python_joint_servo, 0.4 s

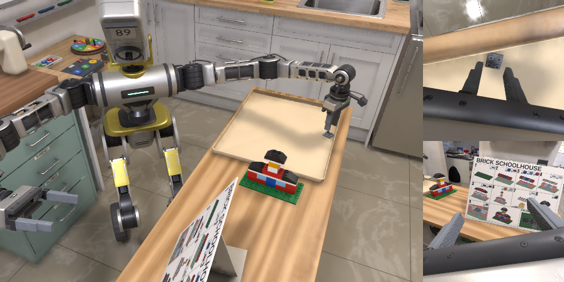R joints 93 46 -84 48 -12 66 -100, 640 -246 213, 40 91 -7, 87 -36 33, 110. L joints 114 81 -102 50 -95 102 -8, 341 680 55, 0 0 -100, 41 -91 0, 36. Torso joints 230. Base. Camera 1235 -91 818, -75 25 -61, 31 95 1
right.servo_j([1.616, 0.807, -1.470, 0.835, -0.201, 1.146, -1.742])
right.gripper.move(0.110)
left.servo_j([1.994, 1.411, -1.778, 0.870, -1.661, 1.774, -0.140])
left.gripper.move(0.036)
torso.move(0.230)
base.move(0.000, 0.000, 0.000)

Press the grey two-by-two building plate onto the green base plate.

left.servo_j([1.924, 1.434, -1.794, 0.905, -1.617, 1.700, -0.120])
left.gripper.move(0.000)
